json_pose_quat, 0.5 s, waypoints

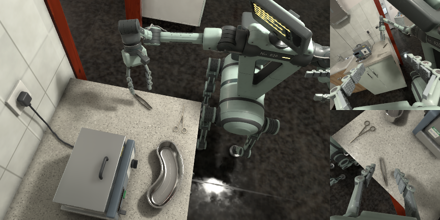R 389 -539 98, 37 24 -90, 55 -84 1, 58. L 322 81 219, 6 -97 -22, -97 -1 -23, 116. Camera 942 -393 918, -50 -3 -87, -18 98 7
{"right": {"position": [0.389, -0.539, 0.098], "rotation": [0.061, -0.933, -0.279, -0.218], "gripper": 0.058}, "left": {"position": [0.322, 0.081, 0.219], "rotation": [0.371, 0.503, -0.597, 0.503], "gripper": 0.116}}

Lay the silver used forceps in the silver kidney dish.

{"right": {"position": [0.397, -0.532, 0.025], "rotation": [0.064, -0.930, -0.300, -0.202]}}
